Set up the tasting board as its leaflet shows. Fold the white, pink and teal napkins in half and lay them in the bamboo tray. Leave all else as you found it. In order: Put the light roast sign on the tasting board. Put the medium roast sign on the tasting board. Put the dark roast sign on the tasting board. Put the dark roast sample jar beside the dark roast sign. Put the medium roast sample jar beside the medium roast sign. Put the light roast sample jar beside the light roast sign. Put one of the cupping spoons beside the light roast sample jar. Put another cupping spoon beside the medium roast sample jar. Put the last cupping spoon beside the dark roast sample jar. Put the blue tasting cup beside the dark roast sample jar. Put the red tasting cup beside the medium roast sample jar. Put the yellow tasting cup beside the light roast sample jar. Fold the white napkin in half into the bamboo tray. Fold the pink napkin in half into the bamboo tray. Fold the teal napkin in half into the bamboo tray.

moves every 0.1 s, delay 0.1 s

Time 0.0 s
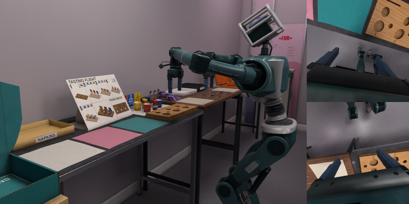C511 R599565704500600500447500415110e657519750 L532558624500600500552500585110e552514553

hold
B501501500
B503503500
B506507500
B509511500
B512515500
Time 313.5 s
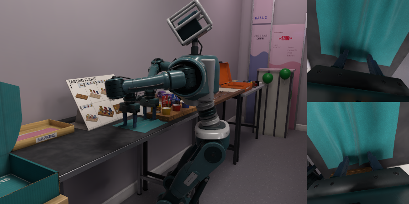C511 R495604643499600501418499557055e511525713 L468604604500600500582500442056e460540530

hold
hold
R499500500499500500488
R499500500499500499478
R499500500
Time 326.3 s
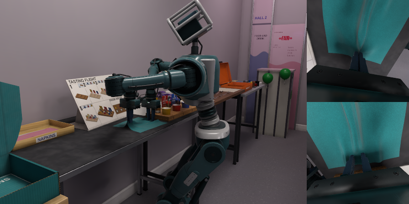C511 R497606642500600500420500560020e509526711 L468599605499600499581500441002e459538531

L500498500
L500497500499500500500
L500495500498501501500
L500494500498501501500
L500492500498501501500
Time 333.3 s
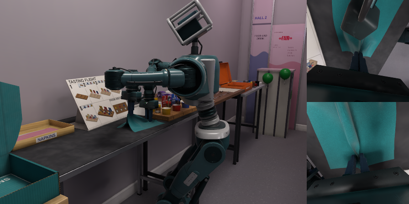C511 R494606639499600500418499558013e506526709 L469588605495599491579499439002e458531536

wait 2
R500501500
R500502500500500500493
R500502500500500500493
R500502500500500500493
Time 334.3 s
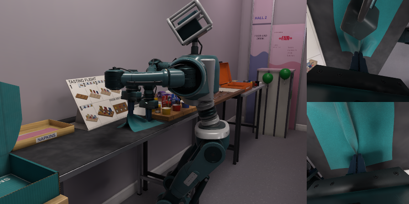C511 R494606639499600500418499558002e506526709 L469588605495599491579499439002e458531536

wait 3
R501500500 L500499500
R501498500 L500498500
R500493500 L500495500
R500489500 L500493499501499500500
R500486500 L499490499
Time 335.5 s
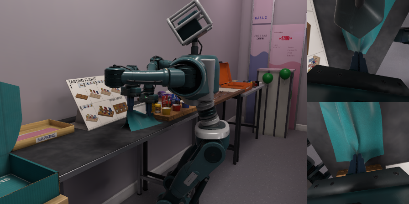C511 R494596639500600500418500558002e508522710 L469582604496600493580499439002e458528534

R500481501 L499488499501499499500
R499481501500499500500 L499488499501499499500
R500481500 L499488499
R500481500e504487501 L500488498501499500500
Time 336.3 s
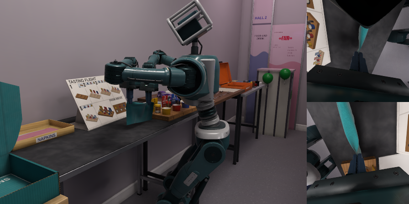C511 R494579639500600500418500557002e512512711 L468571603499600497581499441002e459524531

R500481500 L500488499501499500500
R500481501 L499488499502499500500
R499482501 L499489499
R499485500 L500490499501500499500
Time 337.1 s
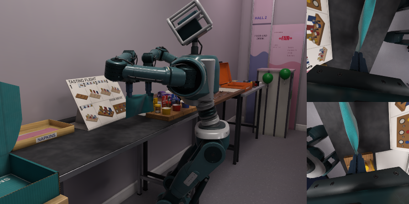C511 R494566640501600500418501557002e515506712 L468563603500600500582500443002e460520529

R500499500
L500500500
hold
hold
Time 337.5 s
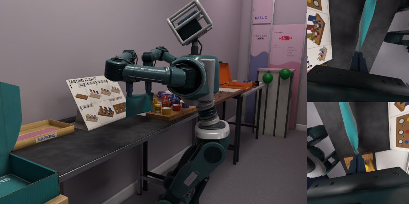C511 R494565640501600500418501557002e515506712 L468562603500600500582500443002e460520529

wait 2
B500501500
B502504500
B504509500
B506514500
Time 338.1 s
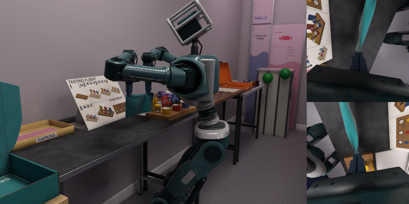C511 R493565639501600500418501557002e514506711 L467562602500600500582500443002e459520529

B507518500
B509521499
B510525499
B512529500
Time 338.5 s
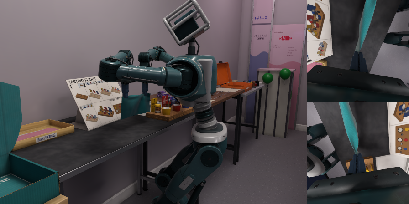C511 R488565632501600500418501557002e510506705 L462562595500600500582500443002e455520523

B513532500
B514534499
B514535499
B515536499
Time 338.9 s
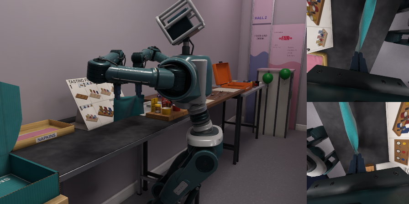C511 R479565619501600500418501557002e501506693 L453562582500600500582500443002e446520511

B515536500
B515537500
B515536499
R500500500 B515536499
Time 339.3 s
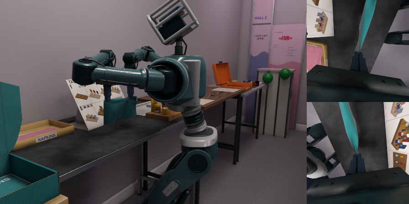C511 R469565605501600500418501558002e491506679 L442562568500600500582500443002e435520497

B514533500
B513531500
B512528499
B510525499
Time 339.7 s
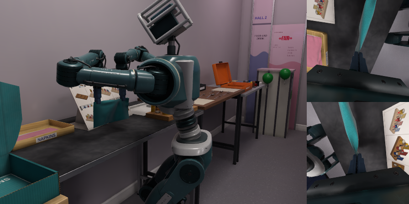C511 R459565593501600500418501558002e481506666 L433562556500600500582500443002e425520484

B508522500
B507518500
B506513500
B504508500
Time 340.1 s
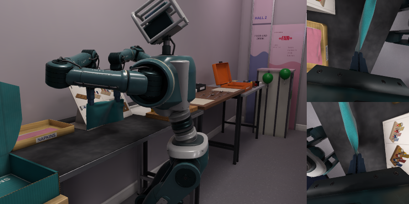C511 R453565585501600500418501558002e475506658 L427562548500600500582500443002e419520476

B502504500
hold
hold
hold
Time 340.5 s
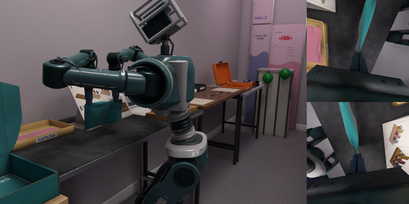C511 R452565584501600500418501558002e474506656 L426562547500600500582500443002e417520474

hold
hold
hold
hold
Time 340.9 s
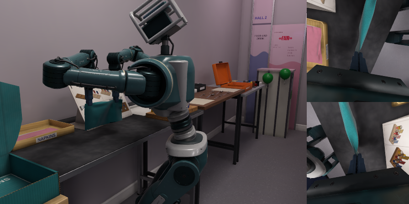C511 R452565584501600500418501558002e474506656 L426562547500600500582500443002e417520474

hold
R498500499 L498500499
R496500498500500501500 L496500498
R493500496501500502500 L493500495501501501500
R490500493501500502500 L490500493501500502500
R485500491502500503500 L486500491502499502500
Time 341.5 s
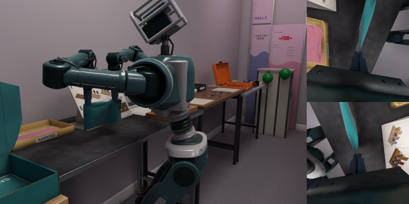C511 R451565583499600500418499558002e473505655 L424562546499600500582501442002e418520472

R482500490502499503500 L482500490502500503500
R479500488503499504500 L480500488503500504500
R478500487503500504500 L479500487503499505500
R477500487503500505500 L478500486503499505500
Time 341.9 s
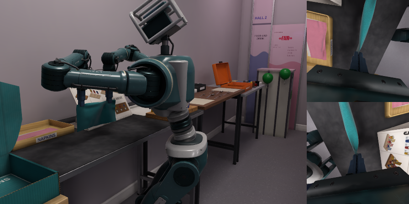C511 R443565579495600504418494557002e467504648 L417562542495600504582506443002e419521466

R478500487502499505500 L478500487503500504500
R478500487502499505500 L478500487503500504500
R477500487503499504500 L478500487503499505500
R477500487503500504500 L478500487502499505500
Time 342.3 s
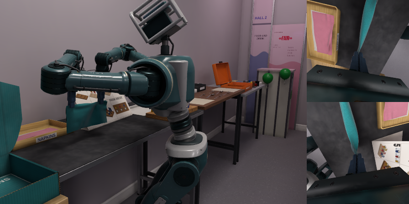C511 R433565573488599508418486556002e461503640 L407562536489599508581514444002e422523458

R477500488503500505500 L478499488502499504500
R477500492502499505500 L478499491503500504500
R478500495502499505500 L478500494503500505500
R478500499503500505500 L478500499503499505500
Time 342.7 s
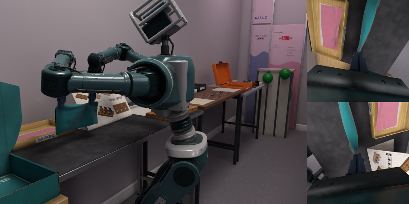C511 R423565568482598512419479555002e457503632 L398562531482598512581521445002e424524453

R477500503503500505500e498497492 L478500504503499504500
R477500508503500504500e500497497 L477500508503500504500
R478500511502500504500 L477500512503500505500
R478500512503500505500 L478500514503500505500
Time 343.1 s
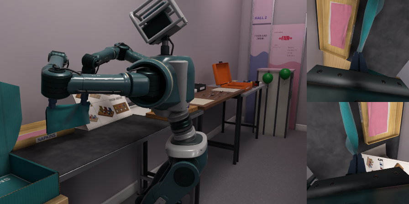C511 R413565570476596516421471554002e455502629 L388562532476596516580529447002e424525454

R478500513503500505500 L478500513503500505500
R477500513503500505500 L477500513503500505500
R477500514503500505500 L478500513503500505500
R478500513503500504500 L478500514503500504500
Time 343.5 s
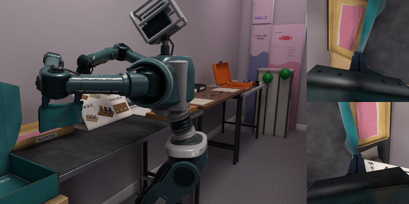C511 R403565576470593521423464552002e455503629 L378562538470593520577536448002e422526459

R478500513502500504500 L478499514503500504500
R477500513503500505500 L478499513503500505500e496498511
R477500513503500505500 L478500513503500505500
R478499512503499505500 L477499513503500505500
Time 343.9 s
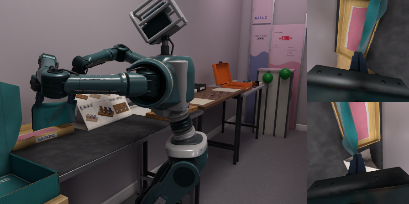C511 R393566582464590525425457551002e455504629 L368562544464590524575543450002e419527464

R478500513503499505500 L477500514503500505500
R477500513503500504500 L478500513503500504500
R477500511502500504500 L478500511503500504500
R477501509502500504500 L477500510503500504500
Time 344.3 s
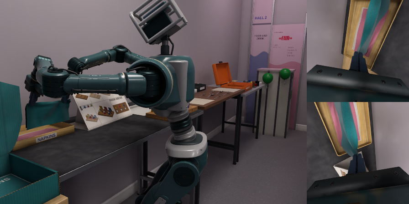C511 R384565588459587528428450548002e454505629 L358563550458587527572550451002e418527470

R477501508502500503500 L476501509502500503500
R475501506501500503500 L475502506502500503500
R475502504501500502500 L475502504
R475503502501500502500 L475502502501500502500
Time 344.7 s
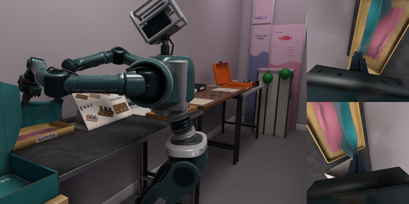C511 R375566591455584530430446547002e452508626 L349563554455584530570554453002e416529477

R474503501 L475503502
R475504501 L475504502
R476504501501500501500 L476504502501499501500
R479505501501500502500 L479505501501499502500
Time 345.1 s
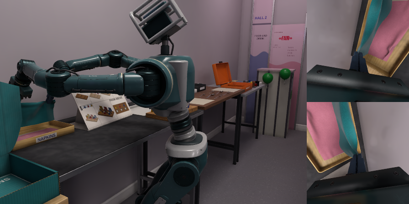C511 R362568592454583531431444546002e448513618 L337565555454583531569556453002e415529486

R483506500 L482506500
R489507500 L488507501
R495508500 L495508501
R498507500 L498507500
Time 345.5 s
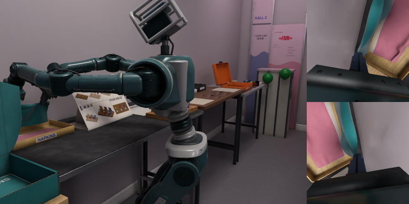C511 R355570593453582532432443546002e446518612 L329567555453582532568557454002e416530494

R499505500 L499505500
L500503500
hold
hold
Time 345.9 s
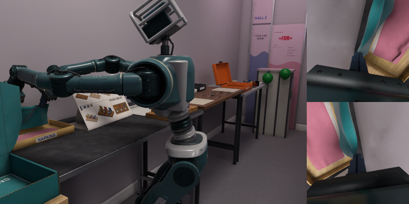C511 R354573593453582532432443546002e446519611 L329570555452582531568557454002e416531494

hold
hold
hold
hold
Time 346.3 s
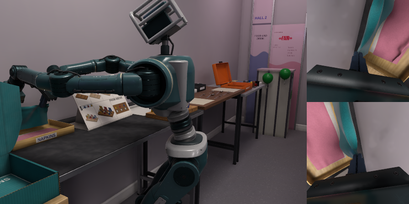C511 R354573593453582532432443546002e446519611 L329570555452582531568557454002e416531494

hold
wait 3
R500501500 L500501500
R501502499 L501502499501501500500
R502504498 L502504498
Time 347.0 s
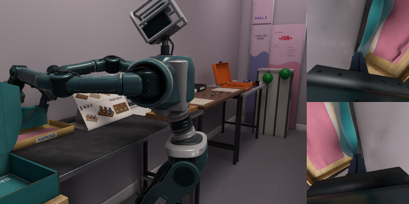C511 R354573593453582532432443546002e446519611 L329570555452582532568557454002e416531494

R502506498 L502506498500500499500
R503508498500500499500 L503508498
R505510497499499498500 L505510497499500499500
R507511495499499498500 L506511495499500498500
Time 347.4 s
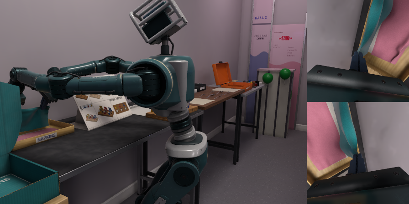C511 R355576592454583532431444546002e445520611 L330573554453583532569556454002e416533492

R507511495499500498500 L508512495499500497500
R508511496498501498500 L509512495498500497500
R508511495498500497500 L509512494498500498500
R508511495498500497500 L510512494498500497500
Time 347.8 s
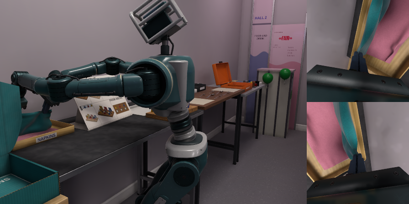C511 R359581590456585530430447547002e446521613 L334578552456585530571553453002e416535489

R509511494498500497500 L510512494498500497500
R509510495498500497500 L510512494498500497500
R509510495498500497500 L510512494498500496500
R509510494498500496500 L509511494498500496500
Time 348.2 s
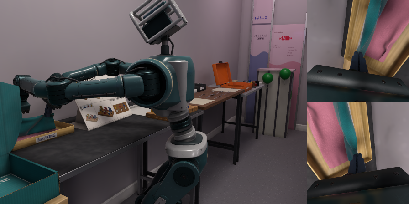C511 R362585587460588527427452549002e446523614 L338583549460588527573548451002e416537485

R508510494498500496500 L510511494498500497500
R509510494497500496500 L511512494497500496500
R510510495497500497500 L510512493497500496500
R509510495498500497500 L510511494498501496500
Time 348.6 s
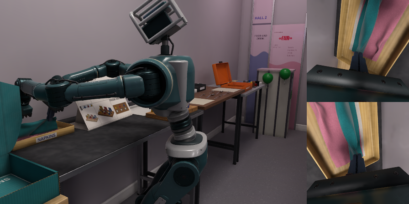C511 R366590585465591523425458551002e445525614 L342588546465591524576542450002e416538482

R509510495498500496500 L510511493498500496500
R509510494498500496500 L510511494497500496500
R509511495497500496500 L510512494497500496500
R509510495497500496500 L510512494498500496500
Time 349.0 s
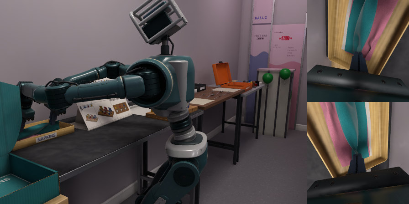C511 R370594582470593520423464552002e446527615 L347593544471593520577536448002e417540480

R509509494498500496500 L510512493498500496500
R509509494498500496500 L510510494497500496500
R508508495498500497500 L509509495497500497500
R507507497498500497500 L507508496498500497500
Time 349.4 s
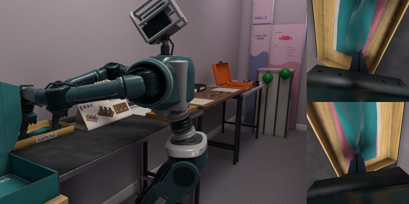C511 R374598580475595517421470553002e446529615 L351598541476596517579529447002e417541478

R505505497498500498500 L505506496
R503503498499500499500 L503504498499500499500
R502502499499500499500 L502503499499500499500
hold
